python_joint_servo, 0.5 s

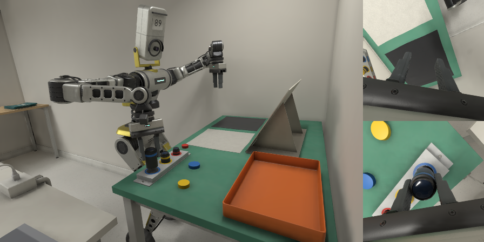R joints 73 100 -79 121 -100 79 -115, 322 -459 79, 13 -12 -98, -68 -73 0, 41. L joints 113 39 -89 104 -68 101 -68, 400 140 251, 0 0 -100, -71 71 0, 45. Torso joints 350. Base. Camera 718 -999 366, -43 87 -25, 90 43 -7
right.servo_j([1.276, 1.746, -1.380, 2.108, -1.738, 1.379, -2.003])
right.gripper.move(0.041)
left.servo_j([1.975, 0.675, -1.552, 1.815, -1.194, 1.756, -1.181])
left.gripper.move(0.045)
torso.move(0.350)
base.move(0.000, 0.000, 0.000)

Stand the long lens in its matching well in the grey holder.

right.servo_j([1.227, 1.735, -1.429, 2.099, -1.787, 1.295, -1.984])
right.gripper.move(0.000)
